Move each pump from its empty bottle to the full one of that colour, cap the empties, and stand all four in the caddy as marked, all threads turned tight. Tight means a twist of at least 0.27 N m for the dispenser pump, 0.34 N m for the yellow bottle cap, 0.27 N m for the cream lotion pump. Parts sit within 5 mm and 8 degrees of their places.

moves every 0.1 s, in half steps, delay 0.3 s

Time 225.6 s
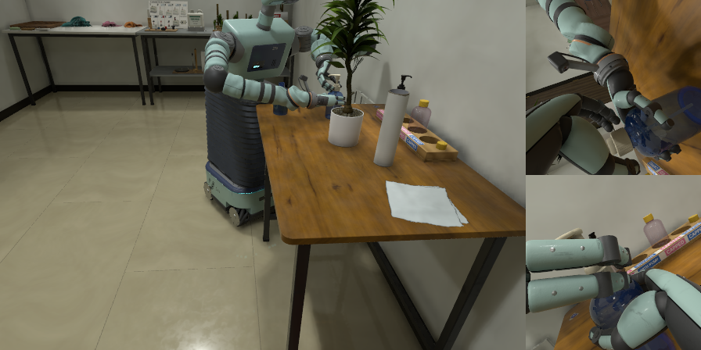C530 R572597572554521581583500445034t515516603i519563603m504563605e458573542 L568584569565553445564500577048t513491604i520431605m505431605e613557654

hold
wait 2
L501498498t500494500i500505500m500505500
hold
Lt500494500i500505500m500505500
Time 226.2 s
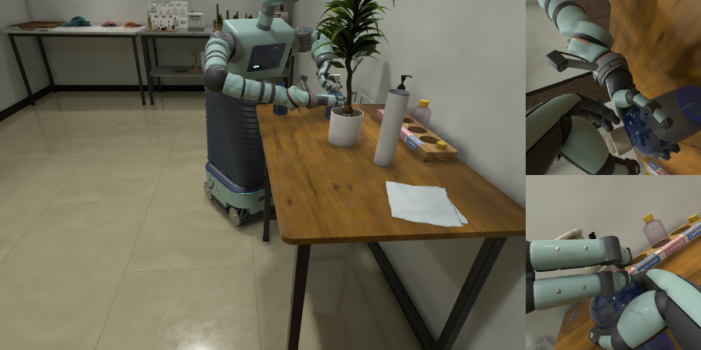C530 R572597572554521581583500445034t515516603i519563603m504563605e458573542 L568584569565553446564500577048t513491604i520431605m505431605e613557654

Lt500496500i500505500m500505500
Lt500496500i500505500m500505500
Lt500496500i500505500m500505500
Rt501542481i498474494m500482493 Lt500496500i500505500m500505500
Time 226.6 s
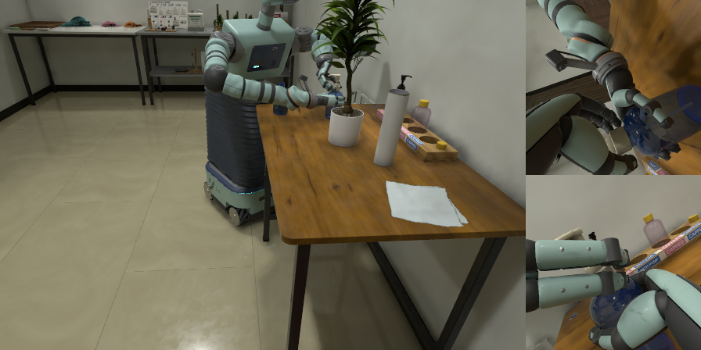C530 R572596572554521581583500445034t515516603i519563603m504563605e458573542 L569584568565553446564500577035t513484604i520437605m505437605e613557654

Lt500496500i500503500m500505500
L500498500t500496500i499500500m500499500
Lt500498500m500499500
Lt502481494i499512497m500510496
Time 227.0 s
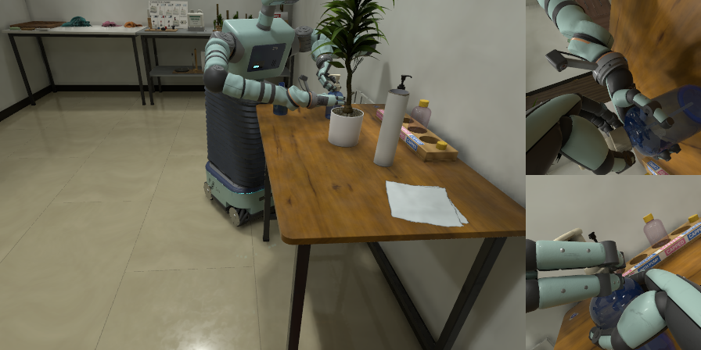C530 R572597572554521581583500445034t515516603i520564603m504563605e458573542 L568584568565553445564500577026t513480605i520441606m505442606e613557654

Lt504464483i498522492m499520491
Lt507454470i496529487m499526486
L500498500500496500500
L497498497502472501500t507455470m500526486
L496500494502448501500t506455470
R498508499 L497500492501438498500e444508414
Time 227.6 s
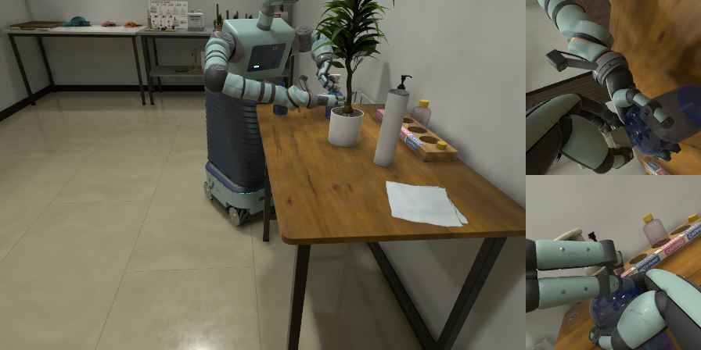C530 R572597572554521581583500444034t515516603i520564603m505563605e458573542 L569584568566553446563500578021t514476604i522443605m504444605e613557654

L500500491501436498500t508454468i494526489m500524487
L499500493501434498500
L498500495501434498500i494524490m500521489e429480429
L497502492503436497500e426422436
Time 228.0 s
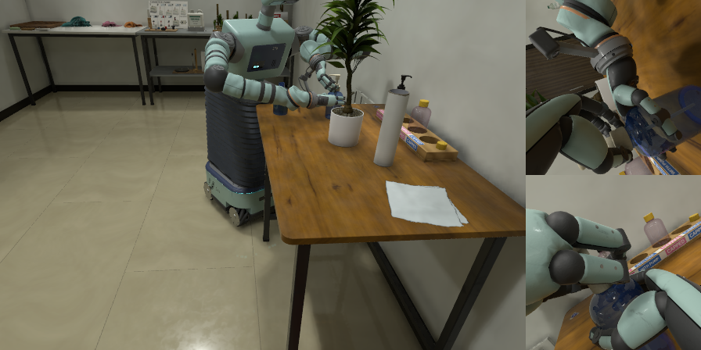C530 R572597572554521582584500445034t515516603i520564603m505563605e458572542 L569584568581554479525500597020t511478604i522445604m504446604e602559637

L499500493503438497500e419394446
L502500496501460498500t510451467i494523491
L500500500501484498500
hold
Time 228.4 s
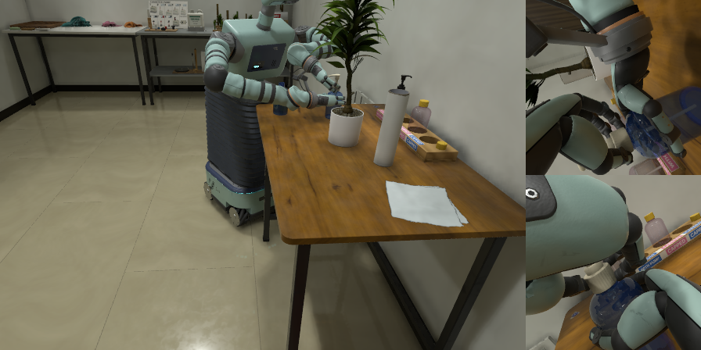C530 R571596572553521582584500445034t515516603i520563603m505563605e458572542 L568584567583553518478500598020t512478604i522446604m504446604e587545624

L500498500502500501500t509453468i495526489m501522488
hold
hold
L499498502500502500500t507459478i497520492m501517491e498500499
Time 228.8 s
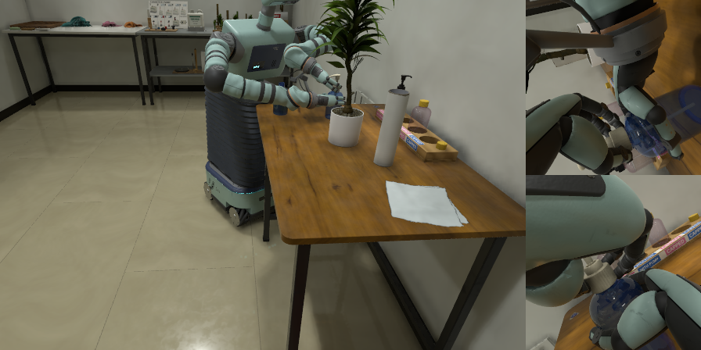C530 R572597572554521582583500445034t515516603i520563603m505563605e458572542 L569584567581553523472500596020t512478604i521444605m503446605e584542623

L499498502500504500500t502485496i499507498m501506498e501494503
L499498502501506498500t500501500i499500500m500499500e505496504
L499498502500508504500t500501500i499499500e516504509
L503494503492504538500t500501500i500498500m499499500
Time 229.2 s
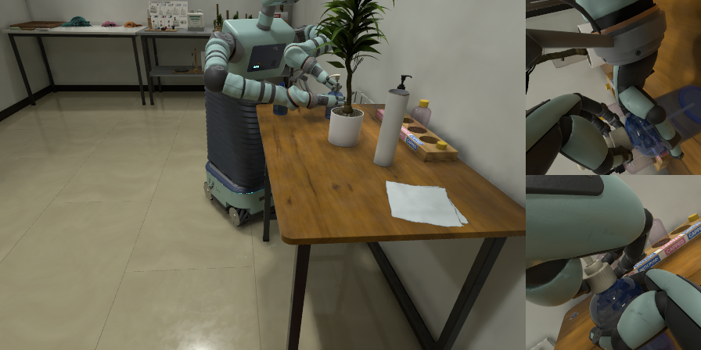C530 R572597572554521581583500445034t515516603i520563603m505563605e458572542 L568584567582553522474500597022t512479605i521444605m504445605e584540623

L509490504484500570500t500501500i500498500m500498500
L513490506480500583500t500505499i500495500m500495500e585564564
L514490504480500585500t501507499i500492500m501491499e577578567
L516492503480500585500t501504500i499495500m502494500e565578571
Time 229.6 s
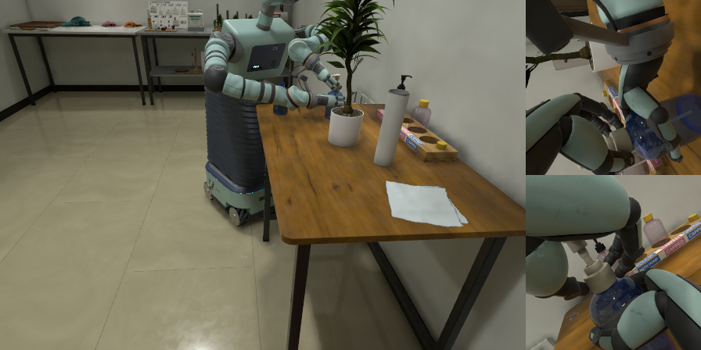C530 R572597572554521581583500445034t515516603i520563603m505563605e458572542 L568584567565575516477499597027t512481605i521441605m503443605e593543629

L514494504482506580500t501501500i499499500m502498500
L509496504491538549500
Rt500542482m500482492 L504498502497574516500t500499500
L500500500500588504500
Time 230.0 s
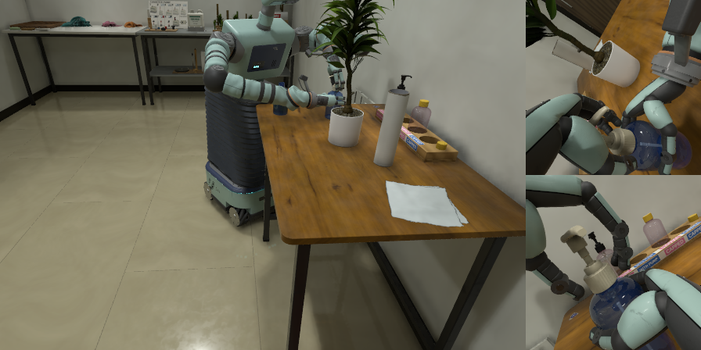C530 R572597572554521581583500445034t515516603i520563603m505563605e457572542 L569583567507600502479499598038t513486604i520435605m505436605e608559644

L500500500501592503500e491540496
L500498500500592500500
L502500501500592500500
L500498500500592500500
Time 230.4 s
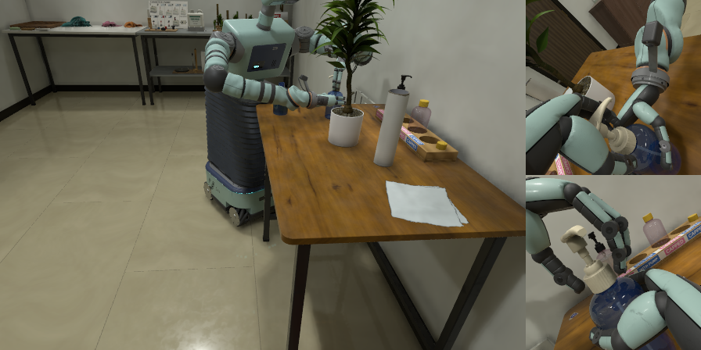C530 R572597572554521581583500445034t515516603i520563603m506562604e457572542 L569583568500600500541500591037t513486604i520436605m505436605e609568648

L500498500500592500500t500498500i500503500m500503500
L500500500500592500500t500492500i500508500m500508500
L500500500498586499500t500488500i500512500m500512500
L500498500498552499500t500489500i500508500m500505500
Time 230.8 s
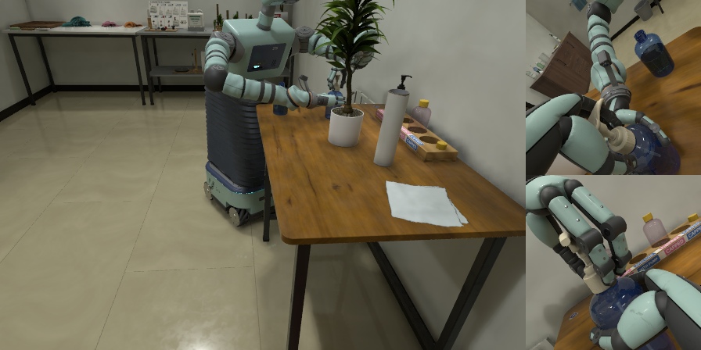C530 R572597572554521581583500445034t515516603i520563603m506562604e458572542 L569583568500600500591500542036t513485604i520437605m505437605e603568640

Lt500501500i500501499m500500499
Lt500496498i499503498m500502498
L501498503501492498500t501490496i499506497m500505497
L501498503501458498500t501489496i499507498m500506497e517524521
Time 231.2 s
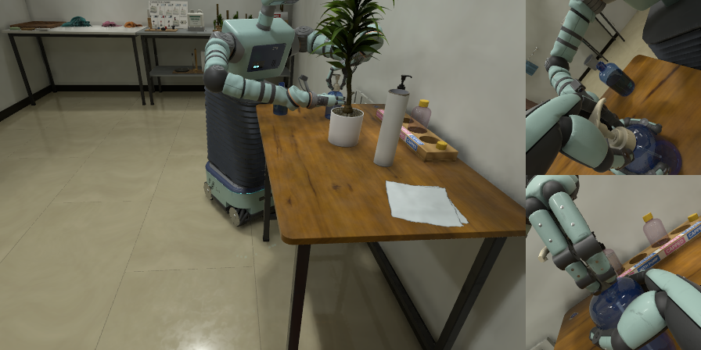C530 R572597572554521581583500445034t515516603i520563603m506562604e458572542 L569583567499600499600501502024t513478605i521442606m505443606e598564633

L501498503500420500500t501488497i499509499m500508498
L503496503500402500500
L501496503499398502500t503488497i499508498
L501498503499400502500e528508545
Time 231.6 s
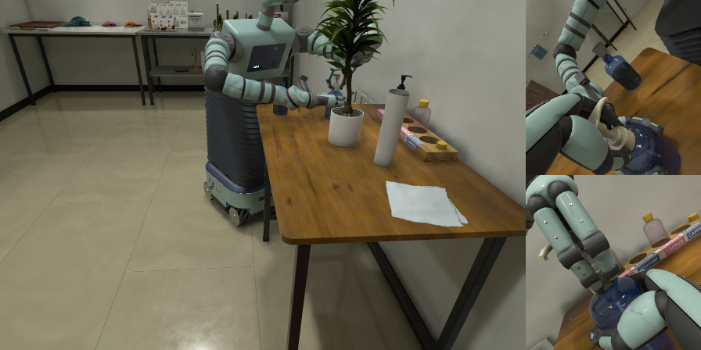C530 R572597572554521581583500445034t515516603i520563603m506562604e458572542 L569583567501600500595499533022t512477603i520442605m505443605e602568638

L501498503499400502500
L500496500498400499500
L500496500498400499500e506466501
L499496502497400501500
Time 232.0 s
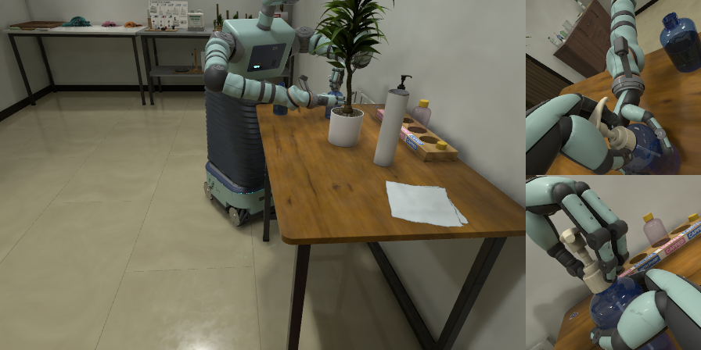C530 R572597572554521582583500445034t515516603i520563603m506562604e458572542 L569583568500600501545499589021t512477604i521443605m505444605e609568648

L497496501497402501500
L498496499500402500500
L498496499500400500500
L498496499500400500500
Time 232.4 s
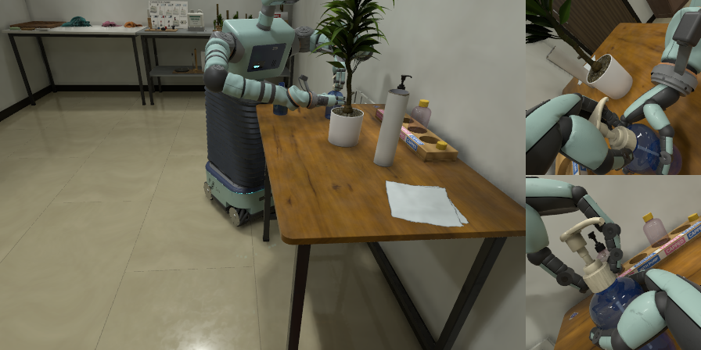C530 R572597572554521581583500445034t515516603i520563603m506562604e458572542 L569583568500600500471500596021t513478604i521443605m505445605e609558646

L498496499500402500500
L498498499500402500500
L500498500501408498500t503489498i499504499m500503499e413402459
L500496500501444498500t501496500i500501500m500501500e435426478
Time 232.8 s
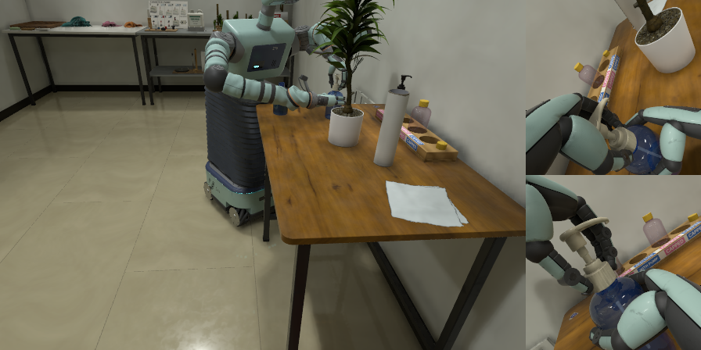C530 R572597572554521581583500445034t515516603i520563603m506562604e458572542 L569583568500600500409500541021t511479604i520444605m505445605e599539635

Lt501500500i500499500m500499500
L503498499t501501500i500498500m500499500
Lt501501500i500497500m500498500
Lt501501500i500497500m500497500
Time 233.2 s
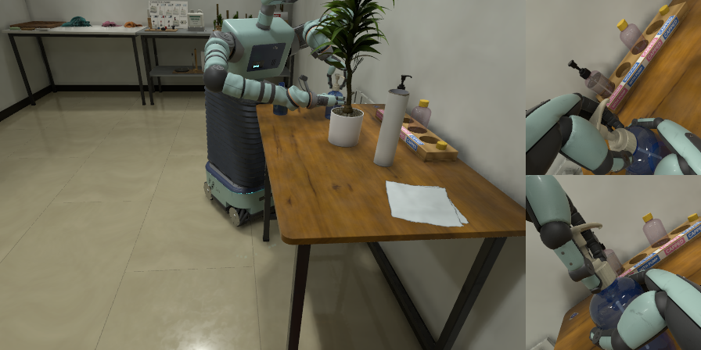C530 R572597572554521582583500445034t515516603i520563603m506562604e458572542 L569583568501600500400501508024t511480604i521444605m505445605e586524630

Lt502503500i500495500m500493500
Lt503504500
hold
L498500504t501500500i500498500m500498500
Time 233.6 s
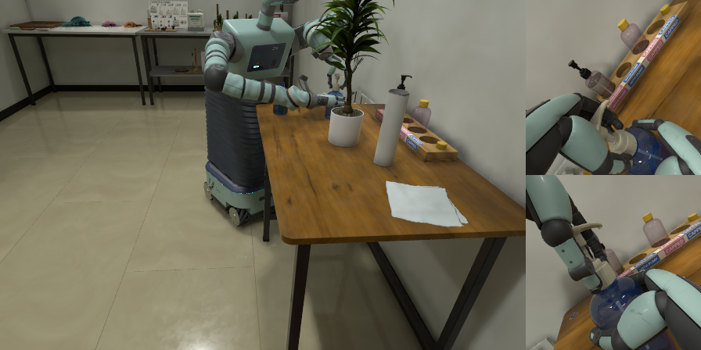C530 R572597572554521581583500445034t515516603i520563603m506562604e458572542 L569583567501600500400501508030t511483604i520440605m505441605e586524630

hold
hold
hold
L501498503499506502500e502498501
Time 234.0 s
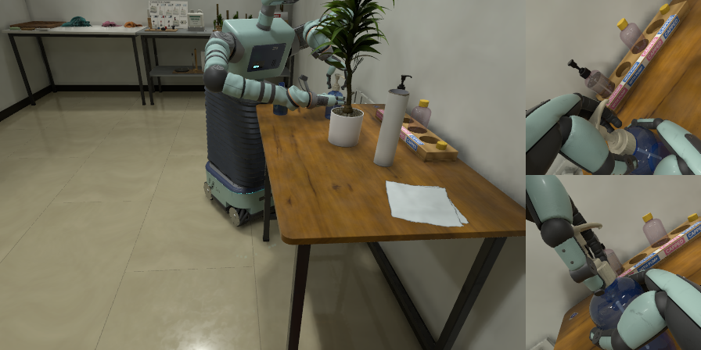C530 R572597572554521581583500445034t515516603i520563603m506562604e458572542 L569583568501600500400501508036t513485604i520437605m505436605e586524630

L501498503499518502500e509496509
L502498501500552500500
L500500500500588500500
L501500503500602500500
L503498503499604502500
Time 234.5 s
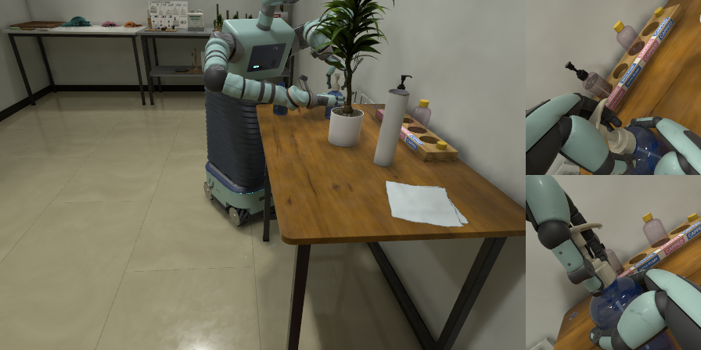C530 R571597572554521581583500445034t515516603i520563603m506562604e458572542 L569583568500600500402500520036t513485604i520436605m505436605e590525633

L502498501499606502500
L502498501500606500500
L504498502500606500500
L502498501499606502500
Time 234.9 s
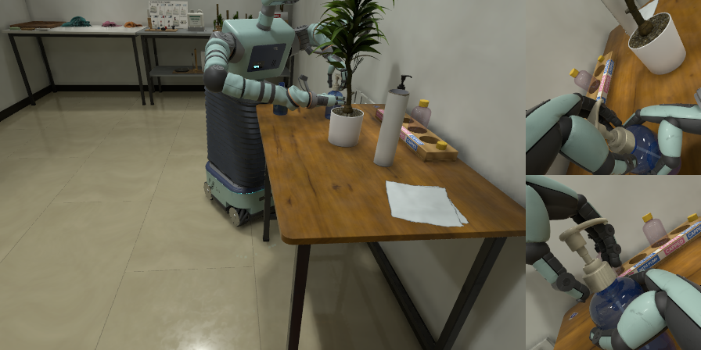C530 R571597572554521581583500444034t515516603i520563603m506562604e457572542 L569583568500600501444499583036t513485604i520436605m505436605e607541645

L502500501498604504500
Rt502542482 L502500501499604502500
L502498501499606502500e483548469
L500498500499606502500
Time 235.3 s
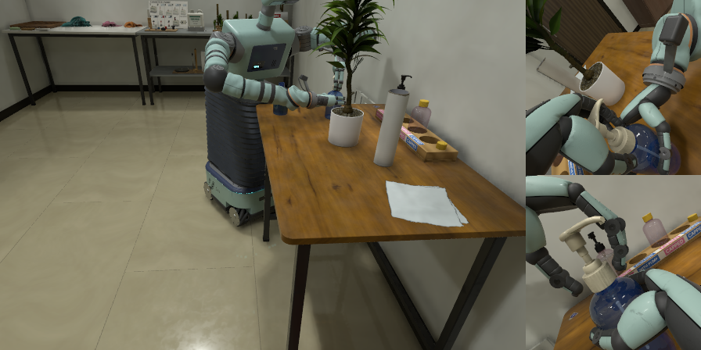C530 R572597572554521581583500444034t515516603i520563603m506562604e457572542 L569583568501600501531499595036t513485604i520436605m505436605e612553652

L500500500499604502500
L500500500502604501500t500497500i500502500m500503500
L497498501503604499500t500491500i500507500m500508500
L497498501500596500500t500488500i500511500m500512500e430480425
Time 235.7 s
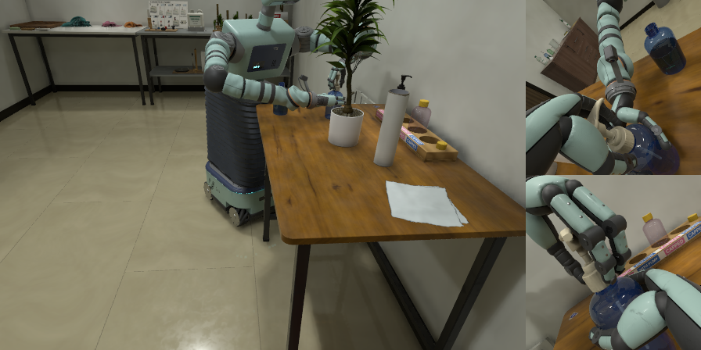C530 R572597572554521581583500445034t515516603i520563603m506562604e457572542 L569583568500600499591500542036t513485604i520436605m505436605e607560643

L497498501498562499500i500511500m500505500
Lt499499499i499499500m500501499
L501500503t499493498i499499500m500503498
L502500501501496498500t500489497i499501499m500505498e494510495
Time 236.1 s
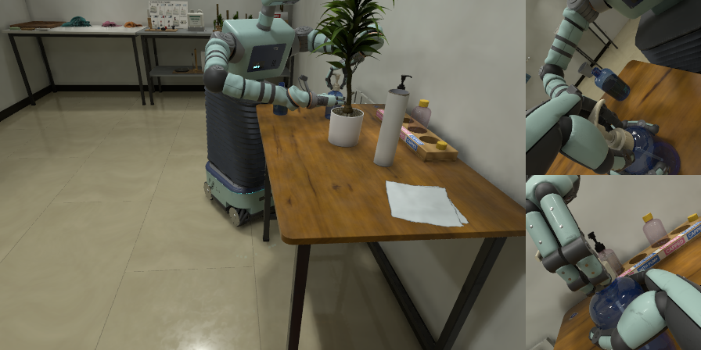C530 R572597572554521581583500445034t515516603i520563603m506562604e458572542 L569583568499600499598501478023t514479605i521444605m505443606e595557630

L501498503503460499500t500492498i499502499m500504498e518532519
L501498503503416499500t500491498i499503499m500505498
L501498503500396500500t500490497m500506498
L502498501498392499500t501488497i500504499
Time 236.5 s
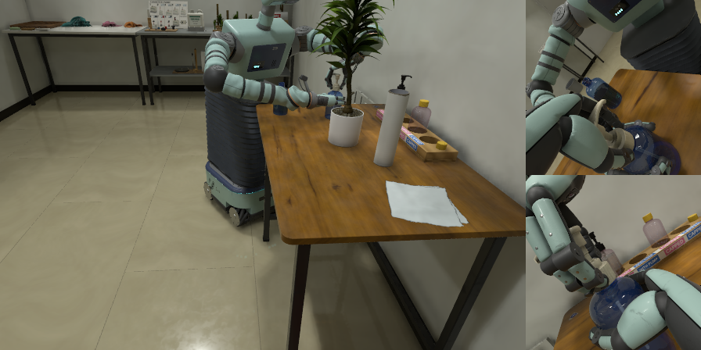C530 R571597572554521581583500445034t515516603i520563603m506562604e458572542 L569583568500600500598500482023t513478605i520443605m505442605e597559631

L502498501497392501500t501487496m499507498
L502498501497392501500t501487496i499505499m499508497
L502498501499392502500e521482536
L500498500499392502500
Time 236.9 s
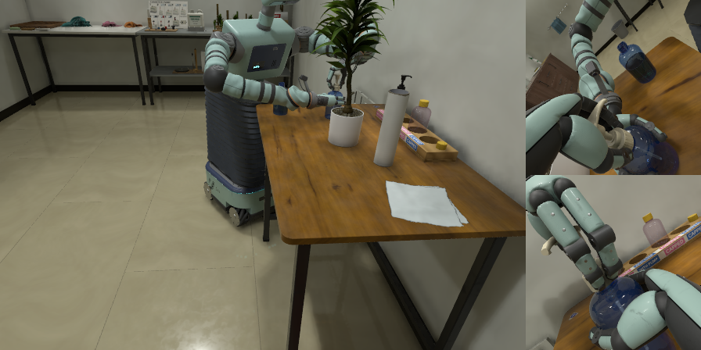C530 R572597572554521581583500445034t515516603i520563603m506562604e457572542 L569583568501600501582499557022t513477604i520443605m506442605e608564646

L500498500500392500500
L502498501500394500500
Rt501542482m499482491 L502496501500394500500
L500496500500392500500
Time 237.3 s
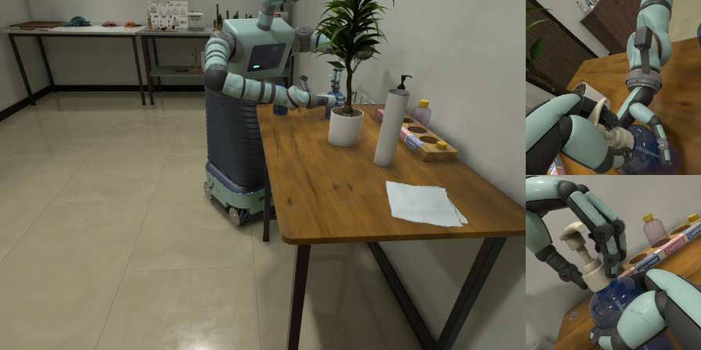C530 R572597572554521581583500445034t515516603i520563603m506562604e458572542 L569583568500600501513499599022t513477604i520443605m505442605e611556650

L500498500498392499500
L502498501498392499500
L502496501500392500500
L501498503501398498500t500489497i499504499m500505499e405412449
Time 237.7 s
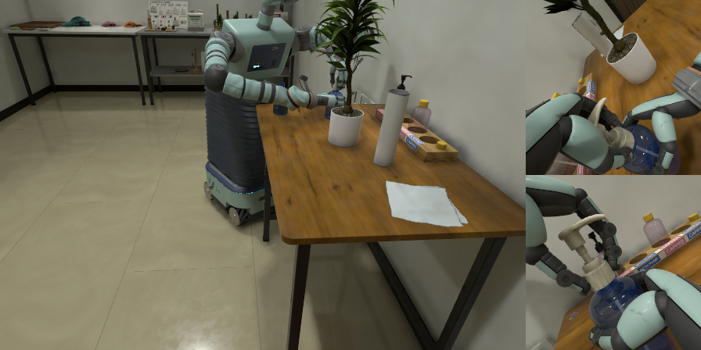C530 R572597572554521582583500445034t515516603i520563603m506562604e458572542 L569583568500600501436499577022t514477604i520443605m505443605e603540640

L501496503501436498500t500496499i500501500m500502500e429436473
Lt500501500i500499500m500499500
Li500498500m500499500
Lt500501500i500498500m500498500
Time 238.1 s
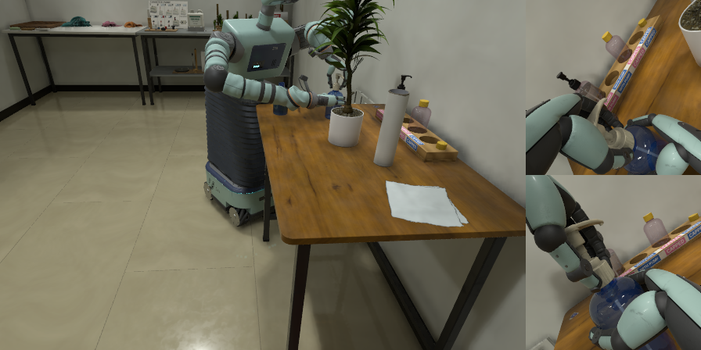C530 R572597572554521582583500445034t515516603i520563603m506563604e458572542 L569583568500600500401500512022t514478604i520443605m505443605e585522631

Lt500501500i500497500m500497500
Lt499503500i500496500m500496500
Lt499503500
hold
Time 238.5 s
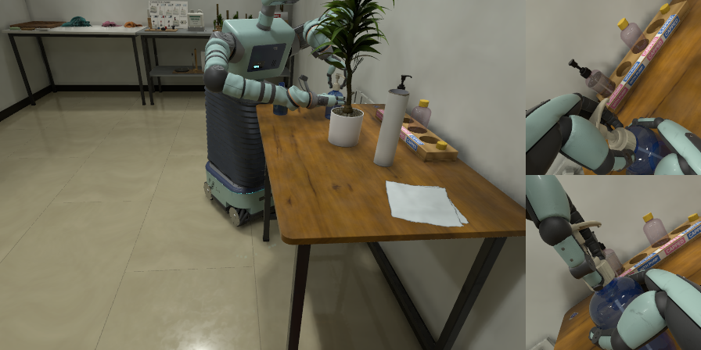C530 R572597572554521581583500445034t515516603i520563603m506562604e458572542 L569582568500600501400500508027t514481604i520441605m505441605e585522631

Lt500502500m500499500
L500498500500504500500t500501500i500499500m500499500
L500498500500514500500m500499500
L501500503499550502500t499501500
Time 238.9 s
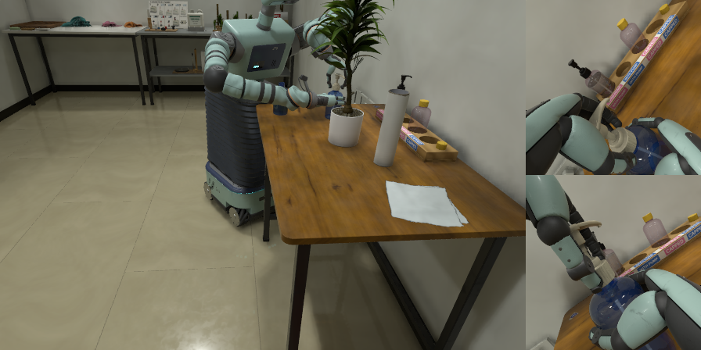C530 R572597572554521581583500445034t515516603i520563603m506562604e458572542 L569582568500600501400500508033t513484604i520437605m505438605e585522631

L501500503499586502500
L504498502500602500500
L502498501499604502500
L501498503499606502500
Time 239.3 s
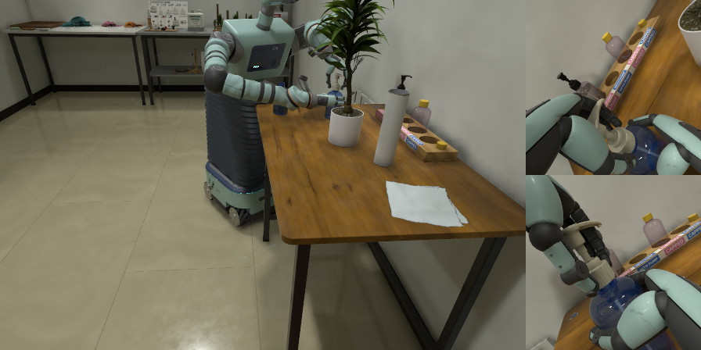C530 R572597572554521581583500445034t515516603i520563603m506562604e458572542 L569583568500600501410500544035t513485604i520437605m505437605e594528636

L502498501497606501500
L502498501497604501500
L502498501499606502500
L502498501499606502500
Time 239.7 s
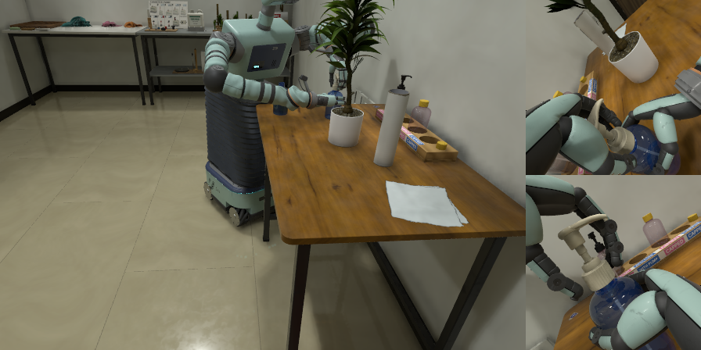C530 R572597572554521581583500444034t515516603i520563603m506562604e457572542 L569582568500600501470499595035t513485604i520437605m505437605e609544648

L502500501499606502500
L500500500499606502500
L500498500499604502500
L500498500500604500500
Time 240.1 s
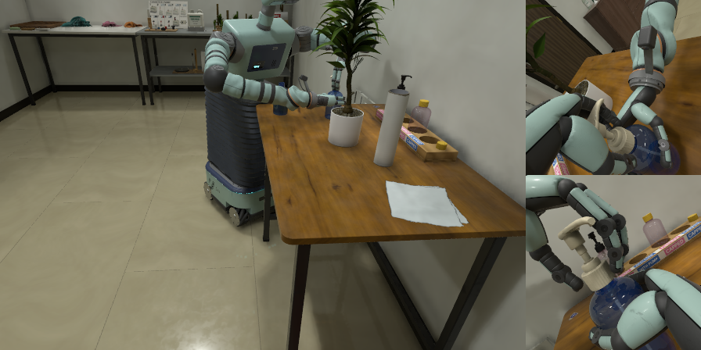C530 R572597572554521581583500445034t515516603i520563603m506562604e457572542 L569582568501600501548499588036t513485604i520437605m505437605e612555651

L500498500500604500500t500498500i500502500m500502500
L498498499500594500500t500492500i500507500m500508500
L498498499500582500500t500488500i500511500m500512500
L499498502501570498500t500494500i500506500m500505500e443494442
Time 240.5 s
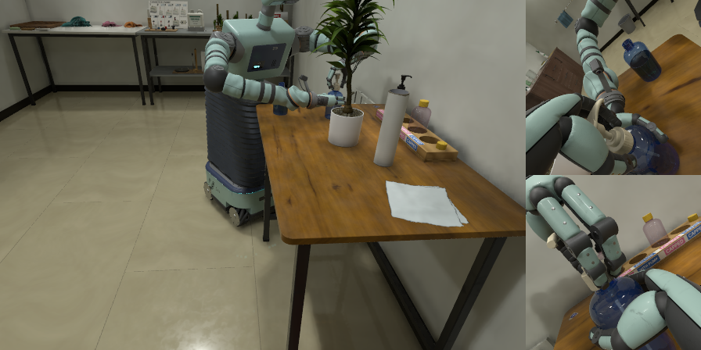C530 R572597572554521581583500445034t515516603i520563603m506562604e457572542 L569582568500600500597500526035t513485604i520437605m505437605e605559640

L501498503501540498500t500497499i500499500m500500499
Lt501491497i499501499m500502497
L501500503t501487496i499504498m500505497
L501498503501490498500
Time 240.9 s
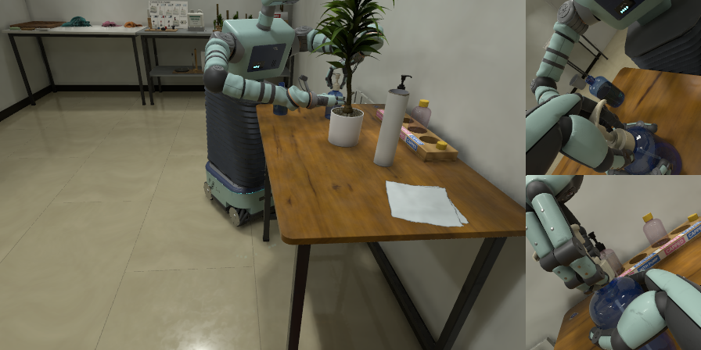C530 R572597572554521581583500445034t515516603i520563603m506562604e458573542 L569582568499600500597501477024t513479605i520443605m505443606e595557629

L499498502501450498500t501487497i499507499m500508498e525530527
L499498502501410498500t501489497i499506499m500507498
L501496503498394499500t501490498i499504500m500506499
L501498503497392501500t501488497i499505499
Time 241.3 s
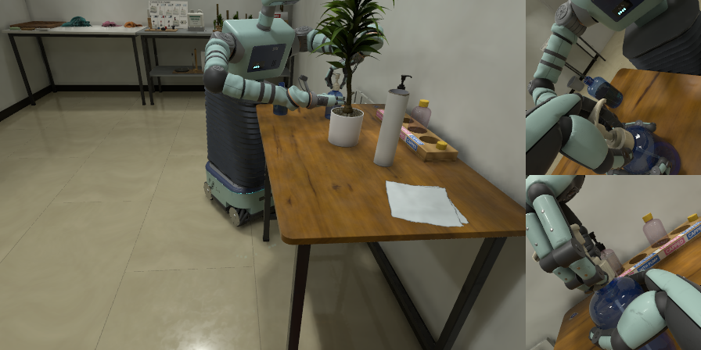C530 R571597572554521581583500445034t515516603i520563603m506562604e457573542 L569583568500600501600500493022t513477604i520443605m505443605e597559632

L502498501499392502500t501487497m500507498
L502498501499392502500t501487496i499506498m500508497
L501498503497394501500e520480533
L502498501498394499500
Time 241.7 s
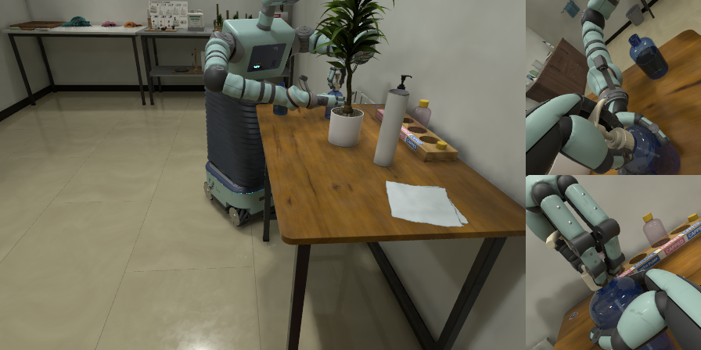C530 R572597572554521581583500445034t515516603i520563603m506562604e457572542 L569582568501600501573499568022t512477604i520443605m505443605e609563646

L500498500500392500500
L500498500500392500500
L502498501500392500500
L502498501500392500500
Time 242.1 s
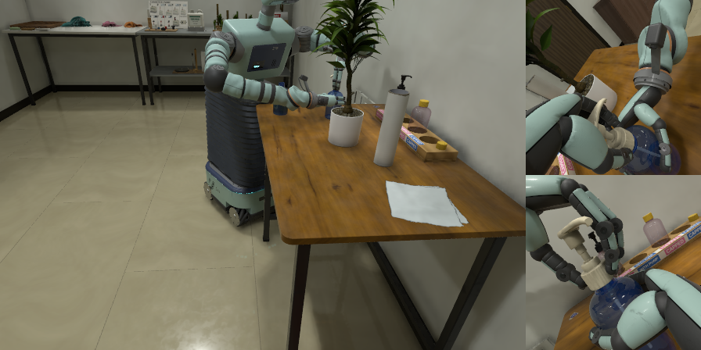C530 R572597572554521582583500445034t515516603i520563603m506562604e458572542 L569582568500600501499499600022t513477604i520443605m505443605e611555650

L500498500500392500500
L500498500500392500500
L501498503501394498500
L501494503499404497500e413422455
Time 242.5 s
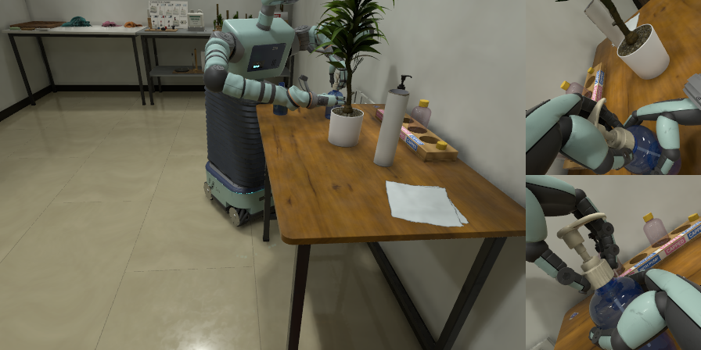C530 R572597572554521582583500445034t515516603i520563603m506562604e458572542 L569582568499600501426499567022t513478604i520443605m505444605e602539639

L502486501498442499500e436444476
L502480501e471468496
L501478503e488482501
L501478503t500490498i500503500m500504499e493488501
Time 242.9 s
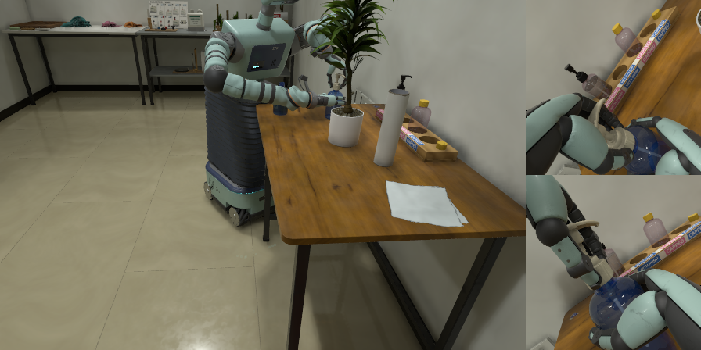C530 R572597572554521582583500445034t515516603i520563603m506563604e458573542 L569581568500600500400500507022t513478604i520444605m505444605e585522631

L499486502
Lt500491498i500504499
hold
hold
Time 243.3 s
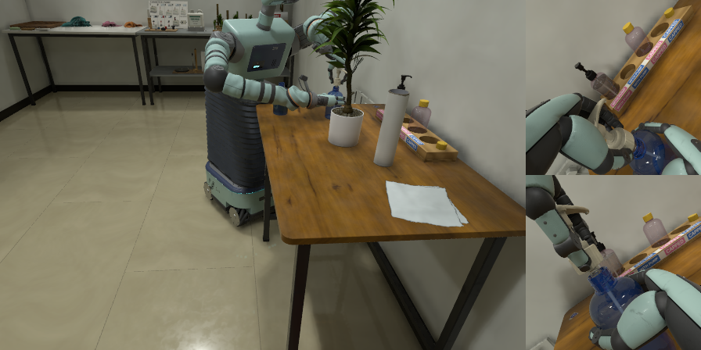C530 R572597572554521581583500445034t515516603i520563603m506562604e458573542 L569578568500600500400500506022t513478604i520443605m505443605e583518632

R500504500t500531490i497481497m499487495 L501474503e489482504
R500500500t499510499i499495500m500496499 L501450503e481466509
R499496502t500499500i501500500m500501500 L499440502
R499494502i501501500m500501500 L500440500
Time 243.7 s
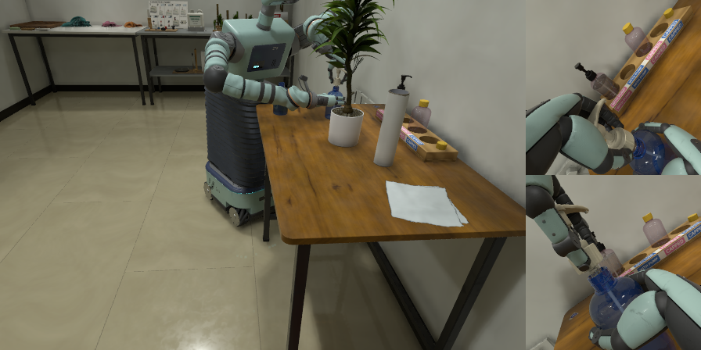C530 R572597572554521581583500445035t515515603i520563604m506562604e458572542 L569576568500600500400500507022t513478604i520443605m505443605e582516633

Rt501500500i500501500m500501500 L499438502
Rt501500500i500501500m500502500 L500438504
Rt500495501i500506501m500506500 L500438504
Rt498488501i498514501m499514500 L497442503
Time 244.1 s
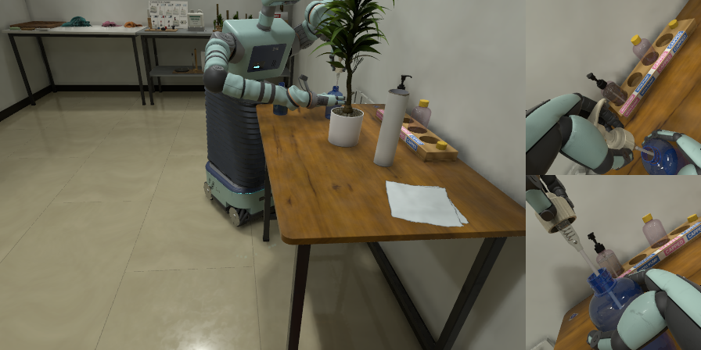C530 R572596572554521581583500444041t515511603i521566604m506565604e457572542 L569561568500600500400500507022t513478604i520443605m505443605e579508636

Rt497481500i498521500m498517500 L488450503500502500500
R498498499t498485500i498515500m498514501 L475458506500504500500
R485498480t499493500i499505500 L458476510501510498500
R469498458 L447494511500516500500
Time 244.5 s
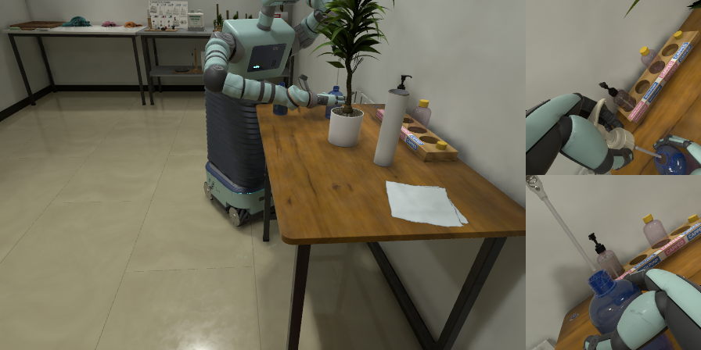C530 R572596572554521581583500444066t514500604i519581605m505578605e457572542 L568550568500600500400500507022t513478604i520443605m505443605e575503638

R458498437 L442502512500516500500
R447498428 L442502512500516500500e491504491
R428498440500496500500 L442502512500518500500
R412498456500492500500 L444502512500518500500
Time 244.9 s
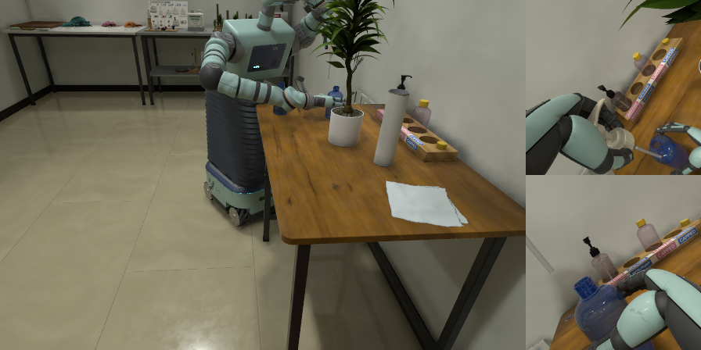C530 R566596563554521581583500444080t513493604i518586605m504585606e452569541 L557548570500600500401500517022t513478604i520443605m505443605e571500639

R400496475500490500500 L443502514499516502500
R395496490500490500500 L443502514499516502500
R398498507500490500500 L443500514502518501500
R405498521500488500500 L443500514502518501500
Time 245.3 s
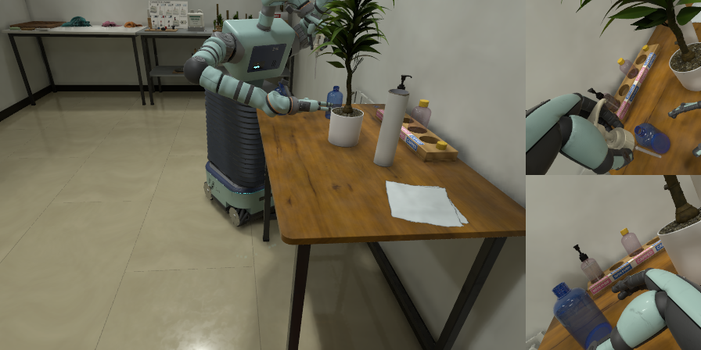C530 R546596552551521583585500448080t513493604i518586605m504585606e437563542 L544549572500600500405501530022t513478604i520443605m505443605e568499638

R415498532500488500500 L444502512499516502500
R428498538500490500500 L444502512499516502500e483508484
R441496539500490500500 L446502513500516500500e484510482
R451496537500492500500 L447502511500516500500e485514480
